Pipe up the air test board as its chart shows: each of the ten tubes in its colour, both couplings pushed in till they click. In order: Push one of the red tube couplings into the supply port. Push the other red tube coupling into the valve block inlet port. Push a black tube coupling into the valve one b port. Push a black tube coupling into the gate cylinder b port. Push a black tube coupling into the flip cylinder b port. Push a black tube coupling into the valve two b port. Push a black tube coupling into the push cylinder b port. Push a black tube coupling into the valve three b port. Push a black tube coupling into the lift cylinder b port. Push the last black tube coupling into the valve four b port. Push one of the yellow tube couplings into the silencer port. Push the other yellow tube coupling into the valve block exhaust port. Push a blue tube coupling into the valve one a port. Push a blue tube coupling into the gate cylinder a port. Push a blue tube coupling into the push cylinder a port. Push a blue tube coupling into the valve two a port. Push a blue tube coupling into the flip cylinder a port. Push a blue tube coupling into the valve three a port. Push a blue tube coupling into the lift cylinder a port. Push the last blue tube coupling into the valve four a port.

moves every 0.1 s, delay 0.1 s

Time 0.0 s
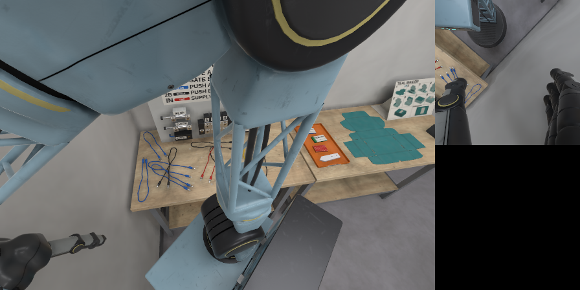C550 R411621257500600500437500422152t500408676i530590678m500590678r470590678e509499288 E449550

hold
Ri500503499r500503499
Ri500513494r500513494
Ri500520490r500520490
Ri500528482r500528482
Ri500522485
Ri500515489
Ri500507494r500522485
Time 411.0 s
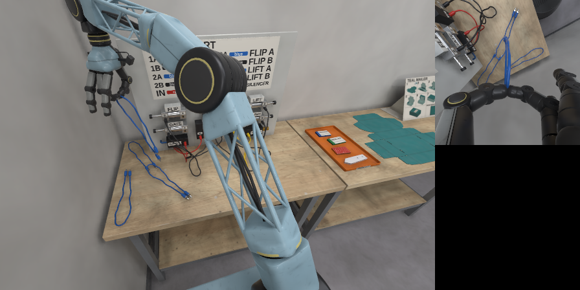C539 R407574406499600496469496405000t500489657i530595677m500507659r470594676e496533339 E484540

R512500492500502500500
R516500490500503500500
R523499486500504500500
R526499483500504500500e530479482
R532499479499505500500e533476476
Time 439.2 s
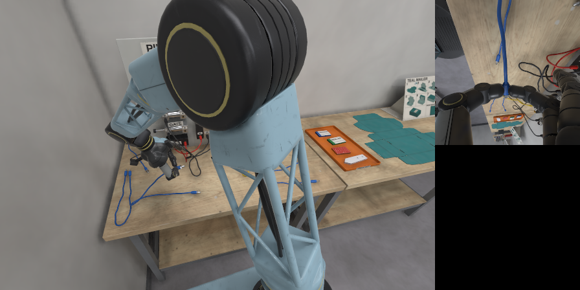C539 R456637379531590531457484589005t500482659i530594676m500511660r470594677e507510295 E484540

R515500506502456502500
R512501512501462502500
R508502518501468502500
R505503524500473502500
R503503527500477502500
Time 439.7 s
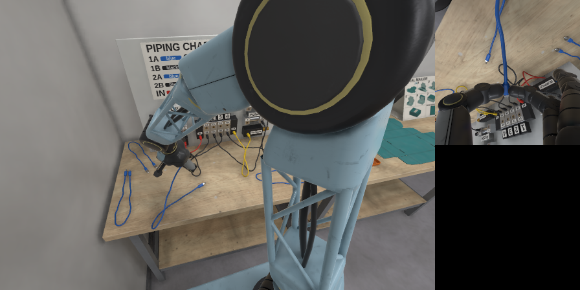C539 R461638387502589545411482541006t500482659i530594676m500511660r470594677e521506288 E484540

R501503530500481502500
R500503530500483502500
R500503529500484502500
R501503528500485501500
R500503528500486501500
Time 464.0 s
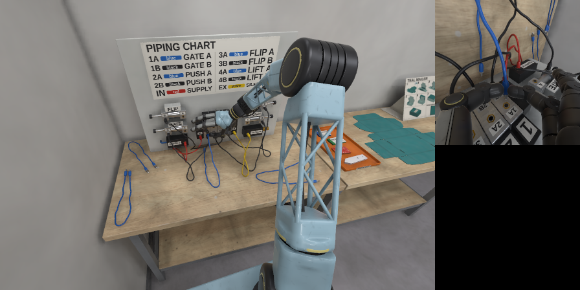C539 R485646449429570511429431485004t500482661i530594677m500510660r470595676e550531348 E484540

Rt500513491i500496501m500486492
Ri500499500r500499500
Ri500502499r500502499
hold
R501498501
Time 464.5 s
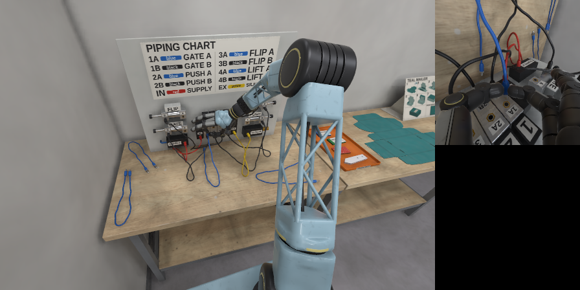C539 R485646450429570511429431485005t500482661i530592677m500510661r470592677e550532348 E484540

R502496503i500502499r500502499
R502495504500499501500
R501495505500498501500
R501496505
R499498504
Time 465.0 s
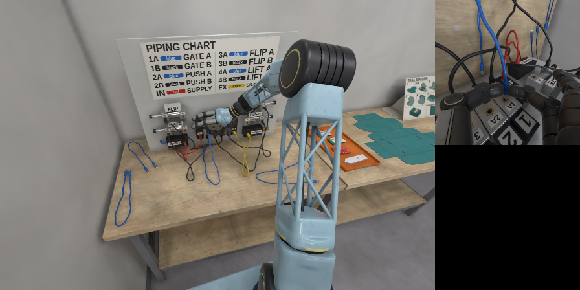C539 R485643452429569510430430484005t500482661i530594676m500510661r470594676e550532349 E484540

R499500502
R499501501
hold
hold
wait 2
R499500501500499500500
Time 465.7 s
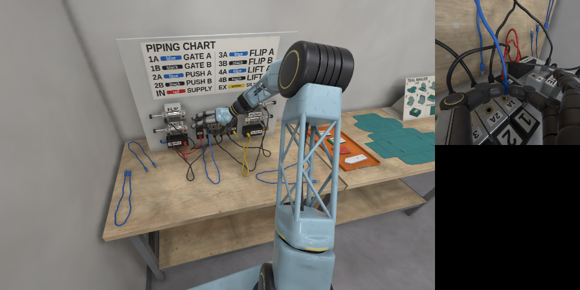C539 R485644452429569510430430484005t500482661i530594676m500510661r470594676e550533350 E484540

R498501503499499500500
R497502504499499500500
R497501505t500514491i500501500m500483490r500501500
R497500505t500516489m500480487
R498499504t500518488m500478485
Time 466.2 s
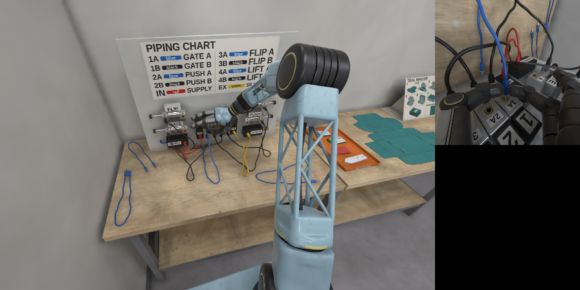C539 R484644454429570508430430484005t500482661i530595676m500510661r470595676e549535352 E484540

R498499505t500519486m500475483
R498498504t500521485m500473481
R499498503t500522485m500472480
hold
R498499503t500522484
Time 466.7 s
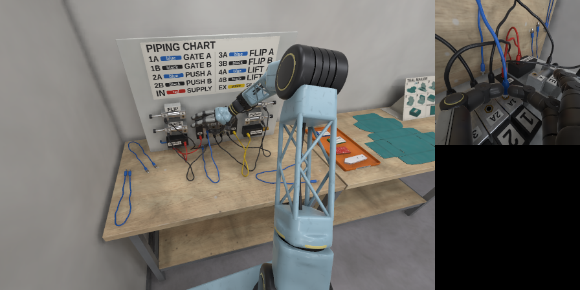C539 R484644455429570508430430484004t500482661i530595676m500510660r470595676e549535352 E484540

hold
hold
R498499504
hold
R497498505
R497498506
R497498506501500500500
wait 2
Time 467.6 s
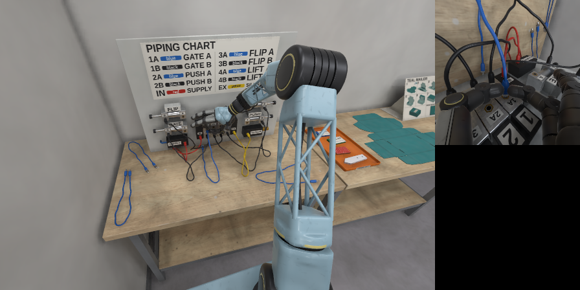C539 R484644455429570508430431484004t500482662i530595676m500509660r470595676e549535353 E484540

hold
Rt500519487m500480487
R497499499
Rt500519488
Rt500513491i500508496m500489493r500507496
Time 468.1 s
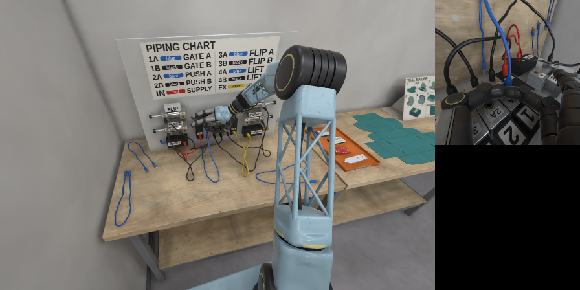C539 R484644456429570509430431484000t500485659i530595676m500502656r470595676e549535353 E484540

R497499497t500501496i500520489m500505500r500517491
R498499495t500493499i500520488m500517504r500522486
R498499493t500492499i500516489m500518504r500520487
R499499495i500514489r500515488
Rt500495501m500507502
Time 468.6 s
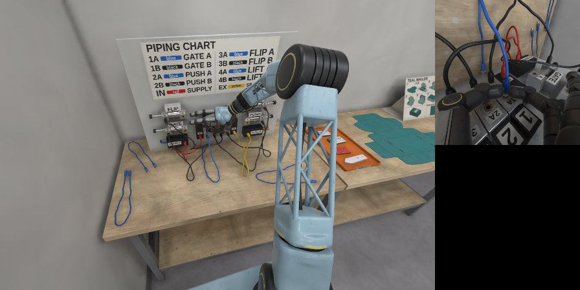C539 R484644454429570509430431483014t500479658i530616664m500517659r470619662e549534351 E484540

Rt500498500m500502501
hold
Rt500501500
Rr500501500
Rt500502500m500498500
R500500499t500503499i500499501m500497498r500499501
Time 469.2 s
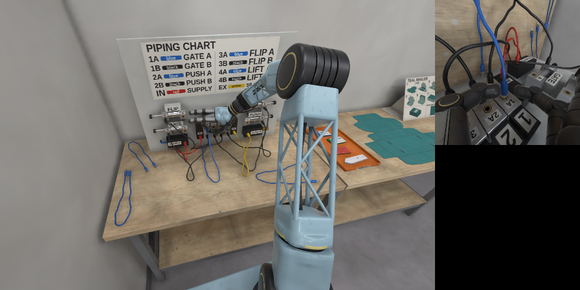C539 R484644454429570509430430483020t500477658i530624657m500521660r470625656e549534351 E484540

Rt500501500i500501500m500499500r500499501
R499503496502502500500t500501499i500499501m500497499r500499501
R498505494504504501500t500503498i500495504m500494498r500494505
R498505493505505501500t500506497i500492507m500489495r500493506
R499505493505505501500i500493506m500492496r500493506e501492490
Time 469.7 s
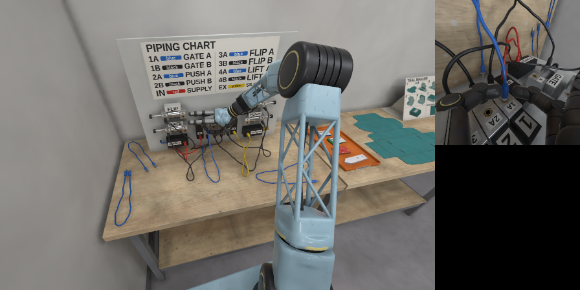C539 R483645453429569514430430483012t500480657i530619662m500515658r470622660e551532349 E484540

R499504495t500499502i500509492m500504503r500505496
Ri500509492m500507504
Ri500506495
Rt500501501i500503497m500499501
Rt500505500i500501499m500495500
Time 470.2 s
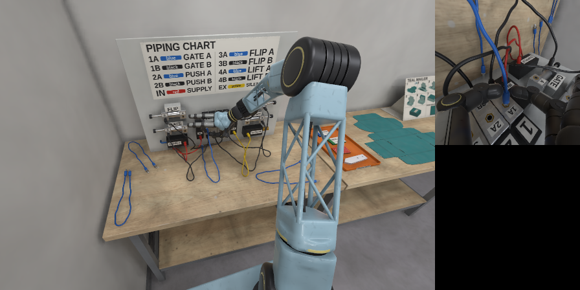C539 R483647451429568519430431483014t500480658i530624658m500518660r470624658e550531347 E484540

Rt500506500
Rt500501500m500495500
Rm500495500
Rt500503498i500502498m500495497r500500499
Rt500510494i500499501m500486491r500497502
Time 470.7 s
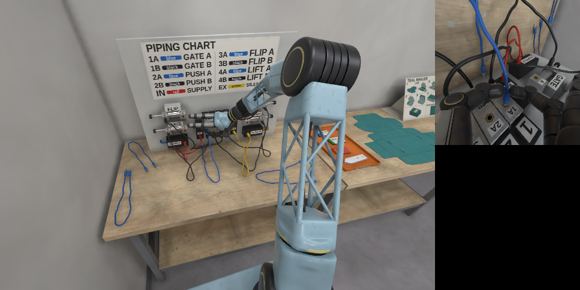C539 R483647451429568519430431483006t500482659i530622659m500512661r470624658e550531347 E484540

Rt500517490i500495504m500477483r500494505
Rt500518489i500492506m500475482r500493505
Ri500491507r500494504
Ri500492506m500475483r500496503
Ri500492505r500499501
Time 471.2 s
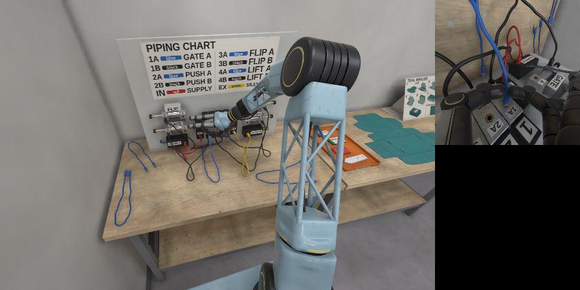C539 R483647451429568519430431484001t500485657i530614666m500510659r470608670e550531347 E484540

Rt500514492i500493504m500479487r500500499
Rt500510495i500492505m500484491r500498501
Rt500508496i500492505m500488494
Ri500493504r500494504
R500499501i500497501m500487493r500495503
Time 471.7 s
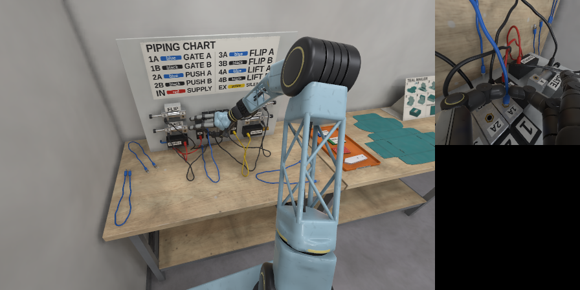C539 R483647451429568519430431483002t500485658i530602674m500511660r470606671e550531347 E484540

R501498503r500498501
R500498504t500509495i500499500m500486492r500501499
R500499506t500511494i500497501m500483490r500500499
R499499507t500513493m500481488r500499500
R499499508t500514492i500496501m500478486r500497501
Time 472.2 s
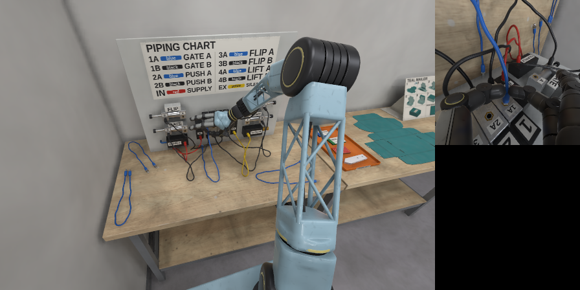C539 R483646452429568518430431483002t500485658i530598675m500511660r470602673e550531348 E484540

R498500508t500516490m500476484r500495502
R498500508t500517489m500474482r500495502
R499500508r500495502
hold
R499499508
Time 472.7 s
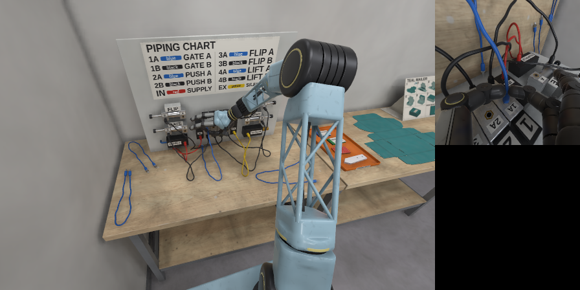C539 R483646453429568518430431483001t500485657i530594676m500510659r470596675e550532349 E484540

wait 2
Rt500515491i500503499m500477485r500502499
R499499507t500505496i500512494m500490493r500513493
R499499505t500494500i500522488m500506499r500521488
R500500503t500499501i500521487m500503501r500523486
R500499501t500497501i500516489m500507501r500519487
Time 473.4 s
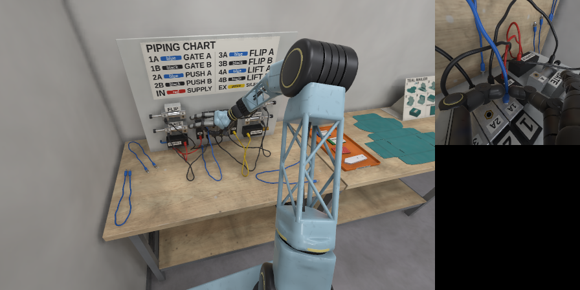C539 R483646454429567519430431484008t500482657i530613666m500513659r470614666e550532348 E484540

R501499495t500494501i500511491m500509502
R502496490t500490501m500511501
R503493486t500491500m500507500r500503497
R504487479t500496500i500502498m500503500
R504480474500500499500t500501500m500499500
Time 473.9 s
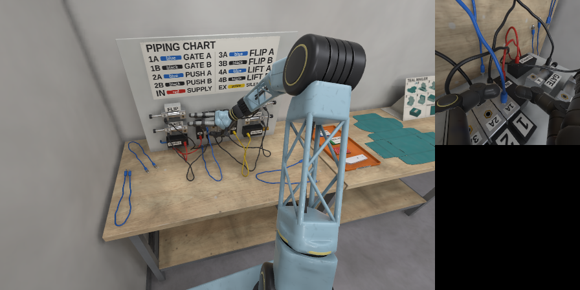C539 R484643447429568519430431483027t500474658i530624657m500524660r470623659e551527342 E484540

R502471474502501495500t500499500m500502500
R499464478503501492500t500495500m500505500
R493458484505502487500t500491501m500509500
R489455491507503483500t500488502m500511502
R485455495507502481500t500488508m500512508
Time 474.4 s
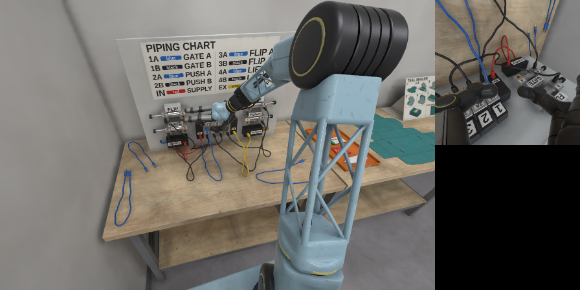C539 R483623437443577527418446481040t500467659i530624657m500531661r470622659e542513319 E484540

R485458499507502481500t500488511m500512512
R486460502508502482500t500488515m500510514
R485460501509502482500t500488511m500510510
R485460501509502481500t500488507m500510506
R485462501508501482500t500488502m500511502
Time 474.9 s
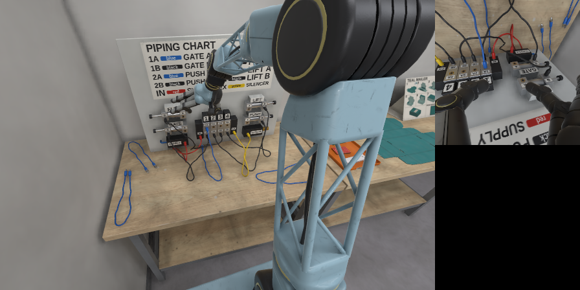C539 R476601437472587541405479478077t500449675i530624657m500549677r470622659e531508304 E484540

R487465502507501484500t500489501m500512501
R490473502506501487500t500489500m500512500
R493482501504501491500t500489500m500512500
R497491501t500489500m500511500
Rt500487500m500512500
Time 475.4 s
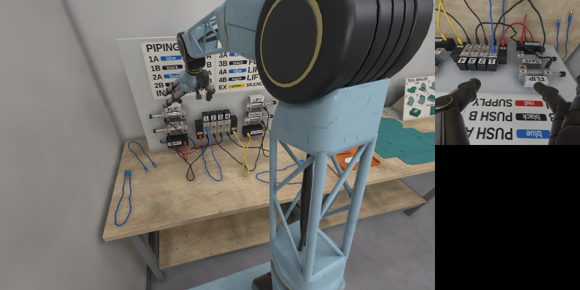C539 R472589437489587549402500478111t500432677i530624657m500567678r470622659e527507301 E484540

R500500500501500500500t500489500m500509500
Rt500492499
Rt500497499
hold
R501501500t500506500m500499500r500502498
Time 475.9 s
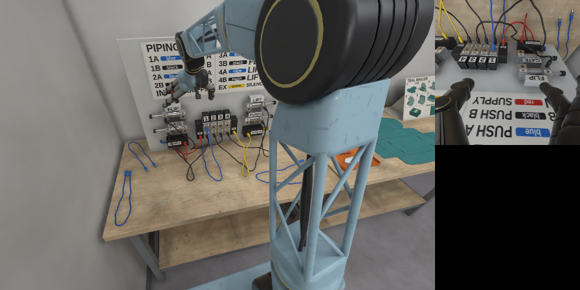C539 R471589437489586549402500478129t500423676i530624657m500575678r470622659e526507300 E484540

R502503497499500500500t500509500m500496500
R504507492498500500500t500512500m500492500
R508514484496500499500t500509500m500490500r500503497
R511521477495500499500t500506500m500489500
R514527471493500500500t500504500m500489500
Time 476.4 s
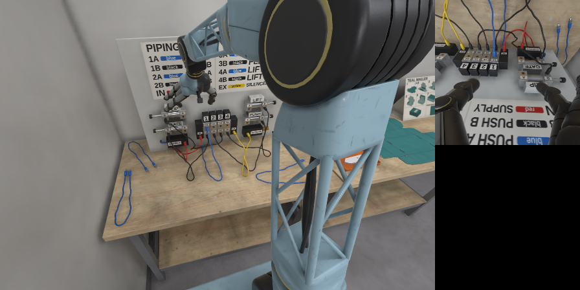C539 R475595431490589545402500478107t500434676i530624657m500565678r470621660e528507297 E484540

R516531466492500500500t500505500m500489500
R516534465491500500500t500506500m500488500
R516536467491500499500t500508500m500488500
R514539473491500499500t500508500m500488495
R513542479492500499500t500508500m500489490
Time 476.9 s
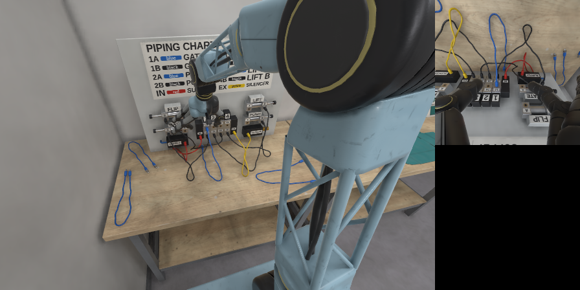C539 R483614413490594531402497479082t500442676i530624657m500547677r470621660e531505293 E484540

R510547487493500500500t500508500m500489486
R508550493494499500500t500508499m500490487
R508552496494500499500t500509494m500490491
R508551497494500499500t500511489m500490496
R507546497495500500500t500511485m500491499
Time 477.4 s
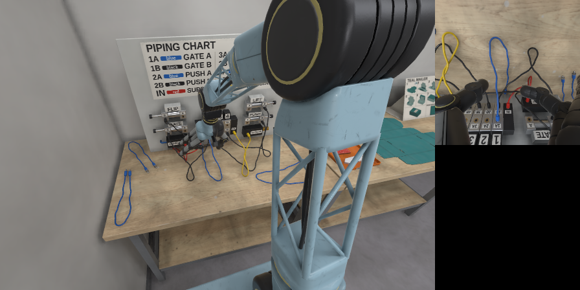C539 R488642409491598520402496479052t500455672i530624657m500530661r470621660e528509306 E484540

R506539498496500500500t500511486m500494499
R504528498t500509491m500496499
R502517499499500500500t500507496
R501507499t500506499m500499500
Rt500505501
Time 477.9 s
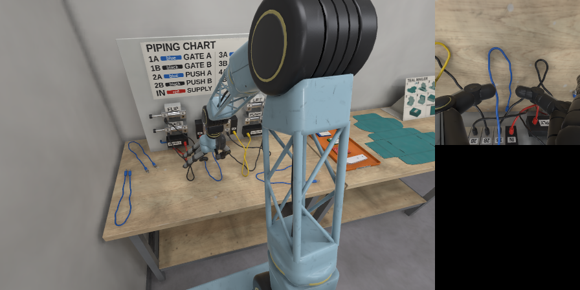C539 R490655408491598516402495479031t500469657i530624657m500524660r470621660e526512314 E484540

Rt500505501
Rt500504500i500499501m500498499r500503497
R500501500500499500500t500501500i500501500m500499500r500504497
R499506501499496500500t500503500m500497500
R497512503499491500500t500501500i500500501m500499500
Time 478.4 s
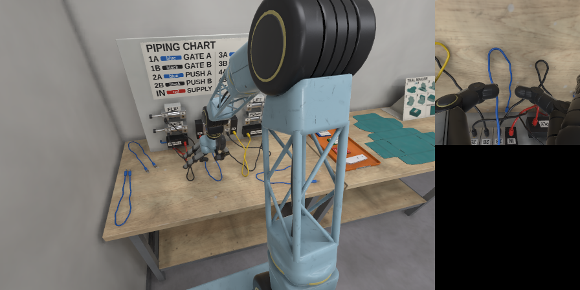C539 R490657408491598515403495476026t500473658i530625656m500523660r470623659e526513316 E484540

R494524507499483500500t500506498i500495504m500490496r500499501e498511525
R491534510498476500500t500502500i500499501m500499500r500501499
R490539511498474500500t500502499m500497499r500499500
R492538509499477500500t500507497i500501499m500491496r500497503
R494531505500485500500t500501501i500503497m500502502r500503497
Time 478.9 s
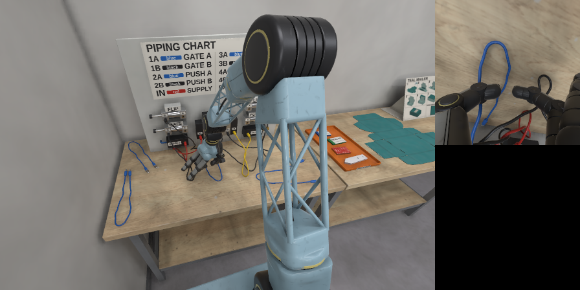C539 R485674412487599508420494440015t500478657i530623659m500516658r470620661e527522334 E484540

R497525502500493500500r500505496
R499517500t500497502
R500510500r500501499
R500506500500500500500t500498501
R500505500t500502501m500498500
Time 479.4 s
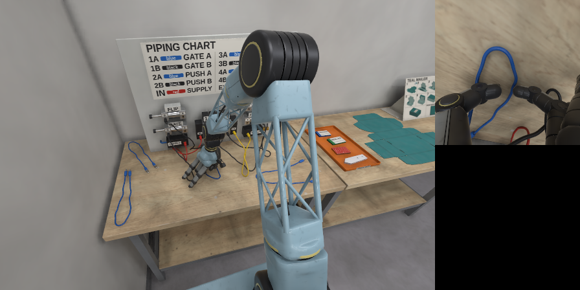C539 R484683413487599507424494435019t500477658i530625657m500520660r470623659e526526341 E484540

Rt500506500m500495500
R500503500
Rt500505499m500495500
R501503500t500504500m500500501
Rt500503500m500501501
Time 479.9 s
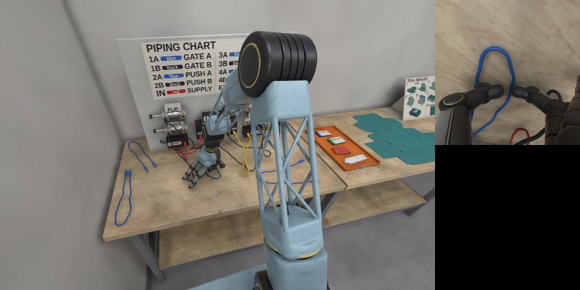C539 R484683413487599507424494435009t500483658i530625657m500516659r470622659e526527341 E484540

R501503500t500503500
Rt500504500m500501501
R501503500t500504500
Rt500504500
Rt500504500
Rt500504500m500501502
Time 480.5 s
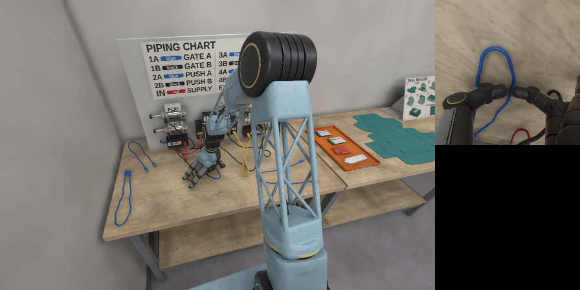C539 R484683413487599507424494435005t500488658i530625657m500517659r470622659e526527342 E484540

R501501500t500504500
R501499500t500504500
R501497498t500504500m500501501
R502494496500500501500t500501498i500499501m500497499
R503491491t500507494i500494505m500485492r500499501
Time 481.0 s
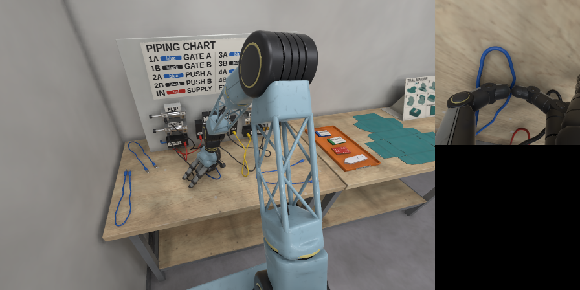C539 R484683412487599506424494435001t500493658i530625657m500517660r470622659e527526340 E484540

R504490486t500512490i500493506m500476486r500495504
R504491479t500515489i500492506m500475484r500492506
R505492475i500492506m500475484r500491507
R505493475i500492506m500475484r500492506
R505494477t500516488i500492505r500492505
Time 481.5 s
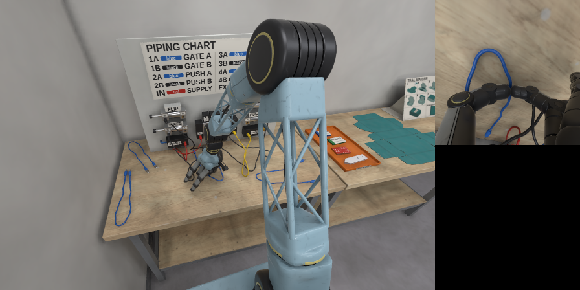C539 R487678403486599507424494435000t500493658i530615665m500514659r470614666e529520331 E484540

R504496483i500492505r500493505
R503497489i500492505m500474483r500494504
R501499495i500492505r500494503
Ri500492505r500499501
Ri500492504r500499500
